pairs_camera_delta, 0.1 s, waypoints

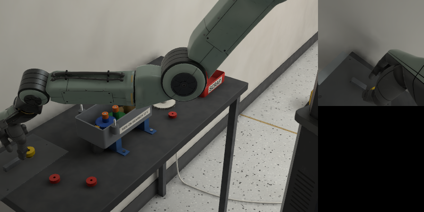R -395 121 1095, 0 85 53, -80 -31 51, 19, tips 20 30 149, 20 82 150, 8 52 89, -13 48 79. Camera 1528, 0 -85 -53

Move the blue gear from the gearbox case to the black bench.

position x=+8 y=-16 z=-6 rotation rx=-0.1 ry=-0.2 rz=+0.1 thumb thumb_x=+0 thumb_y=-1 thumb_z=+0 index index_x=+0 index_y=+0 index_z=+0 middle middle_x=+0 middle_y=+0 middle_z=+0 ring ring_x=+0 ring_y=+0 ring_z=+0
